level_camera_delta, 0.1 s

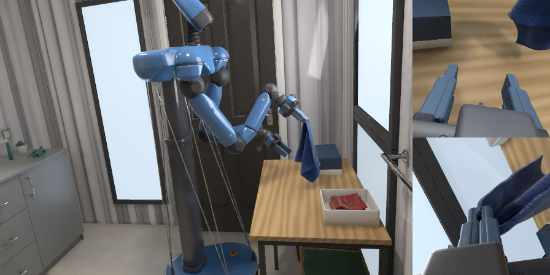R 431 358 1543, 60 62 -51, -47 79 40, 4. L 382 574 1725, 65 59 -47, -56 -4 -83, 56. Base. Camera 712, -3 25 97, 99 11 0

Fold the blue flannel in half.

R511501515501509500499 L501492486495495489500 B500500500
